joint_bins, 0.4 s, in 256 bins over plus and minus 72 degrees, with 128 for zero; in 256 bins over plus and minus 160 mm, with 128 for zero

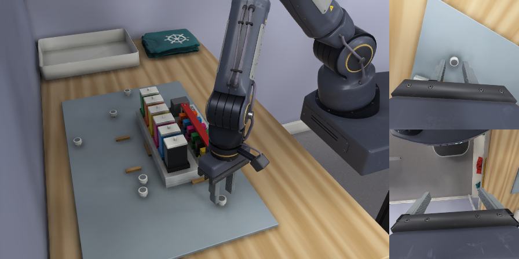R joints -57 19 -6 91 -10 86 53, 307 25 381, 0 0 -100, 0 100 0, 110. L joints 87 26 -29 109 36 34 -118, -60 561 47, 0 0 -100, -34 94 0, 38. Torso joints 563. Base. Camera -573 817 644, 76 -28 -59, -35 -94 0

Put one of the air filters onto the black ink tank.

128 128 128 128 128 128 128 255 131 133 132 127 132 124 125 88 128 128 128 128
